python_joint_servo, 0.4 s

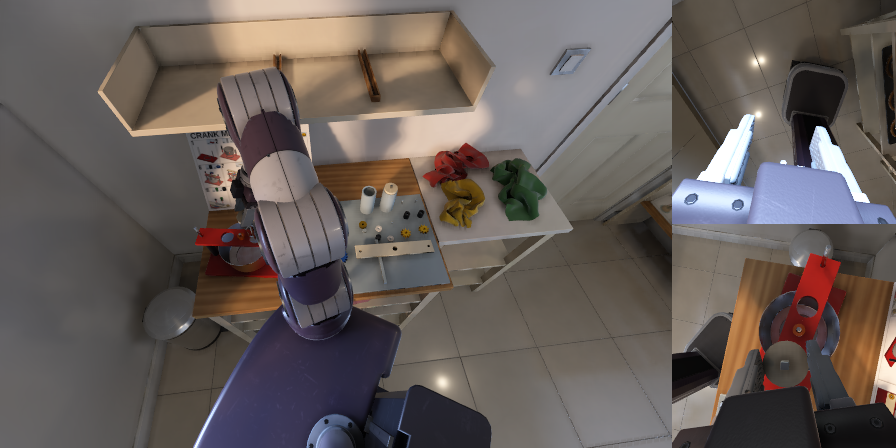R joints 45 6 51 90 41 45 -129, 369 -350 270, 29 37 -88, 78 -62 -1, 46. L joints 17 -8 30 135 0 23 -17, 260 249 293, 0 0 -100, 0 -100 0, 60. Torso joints 838. Base. Head -67 58. Camera -31 -64 899, 21 -49 -85, -92 -40 0
right.servo_j([0.782, 0.104, 0.892, 1.569, 0.720, 0.781, -2.250])
right.gripper.move(0.046)
left.servo_j([0.297, -0.134, 0.526, 2.348, 0.002, 0.403, -0.298])
left.gripper.move(0.060)
torso.move(0.838)
base.move(0.000, 0.000, 0.000)
head.move(-1.161, 1.013)

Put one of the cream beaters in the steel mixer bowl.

right.servo_j([0.781, 0.123, 0.907, 1.557, 0.734, 0.766, -2.270])
right.gripper.move(0.036)
head.move(-1.159, 1.012)
